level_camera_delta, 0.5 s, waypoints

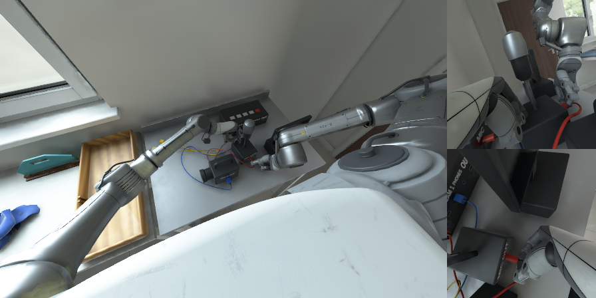R 144 660 327, -81 57 10, 58 77 28, 0, tips 18 42 122, 20 59 123, 7 49 68, -11 46 61. L 77 615 431, 50 86 -14, -82 41 -40, 0, tips 23 -48 87, 19 -49 133, 7 -47 80, -11 -43 72. Base. Head -23 58. Camera 696, 0 85 53, 100 0 0

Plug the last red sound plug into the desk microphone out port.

R501500501500500500500t499500497i499500497m500500506r500498505 L497517499499500502500t500499501i502509496m500500501r500500501 B499500500 E504499
